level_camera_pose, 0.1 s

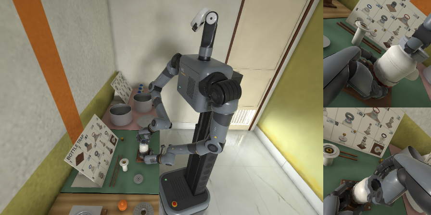R -100 774 744, 0 100 0, -89 0 46, 47, tips 16 14 124, 26 77 124, 6 79 125, -13 42 57. L -93 888 737, -43 37 82, 85 -12 51, 35, tips 16 -12 124, 27 -82 125, 6 -45 64, -14 -43 57. Base. Camera 930, 2 54 84, 100 -4 0
R475694436500600500411500546047t500500500i500500500m500500500r500500500 L477722434457537582585488551035t500500500i500500500m500500500r500500500 B500500500

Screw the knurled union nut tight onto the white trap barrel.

R475694436500600500411500546032t503530493i499486498m500483495r500501499 L477722434457537582585488551020t505467493i497531492m500501501
